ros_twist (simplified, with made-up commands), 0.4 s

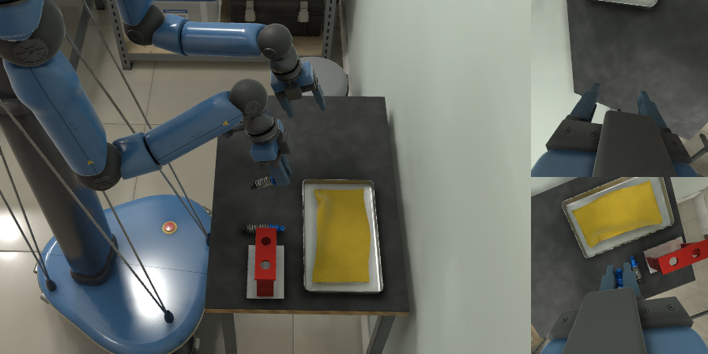R 463 -80 156, 34 -11 -93, -8 -99 9, 16. L 490 157 120, 34 4 -94, -93 -11 -34, 70. Base. Camera 539 -929 1335, -8 58 -81, 99 13 0

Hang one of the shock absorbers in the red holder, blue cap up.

right_twist: {linear: {x: -0.006, y: -0.123, z: 0.072}, angular: {x: -0.08, y: -0.68, z: -0.17}}
right_gripper: {position: 0.000}
left_twist: {linear: {x: 0.000, y: 0.000, z: 0.000}, angular: {x: 0.00, y: 0.00, z: 0.00}}
left_gripper: {position: 0.070}
cmd_vel: {linear: {x: 0.000, y: 0.000}, angular: {z: 0.000}}
